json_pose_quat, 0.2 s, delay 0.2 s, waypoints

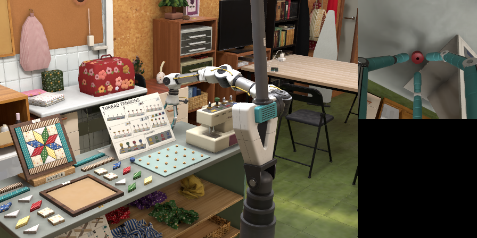R 806 -230 810, 2 14 -99, -19 97 13, 37, tips 0 -25 199, 22 12 199, -21 13 199. Base. Camera -963 1561 1717, 65 -69 -32, -72 -69 1
{"arm": {"position": [0.806, -0.230, 0.810], "rotation": [0.016, -0.094, 0.993, 0.068], "gripper": 0.037, "thumb": [0.000, -0.025, 0.199], "index": [0.022, 0.012, 0.199], "middle": [-0.021, 0.013, 0.199]}, "base": [0.000, 0.000, 0.000]}

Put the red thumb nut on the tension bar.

{"arm": {"position": [0.806, -0.226, 0.782], "rotation": [0.017, -0.094, 0.993, 0.067], "thumb": [0.000, -0.024, 0.199]}}
